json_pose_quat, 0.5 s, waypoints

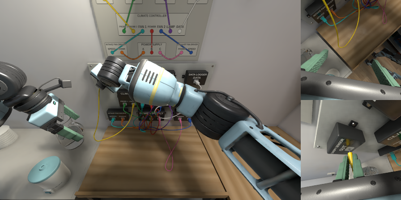R 621 223 383, 70 54 -47, -1 -66 -75, 10. L 429 269 301, 21 -30 -93, -81 -58 0, 110. Base. Head 0 34. Camera 179 0 580, 83 0 -55, 0 -100 0
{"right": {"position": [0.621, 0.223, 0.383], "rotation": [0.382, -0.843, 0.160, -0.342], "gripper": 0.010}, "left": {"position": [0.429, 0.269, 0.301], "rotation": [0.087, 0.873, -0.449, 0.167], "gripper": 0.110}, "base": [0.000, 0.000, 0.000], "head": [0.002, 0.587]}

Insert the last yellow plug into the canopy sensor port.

{"right": {"position": [0.633, 0.223, 0.383], "rotation": [0.383, -0.843, 0.159, -0.342], "gripper": 0.000}, "head": [0.002, 0.586]}
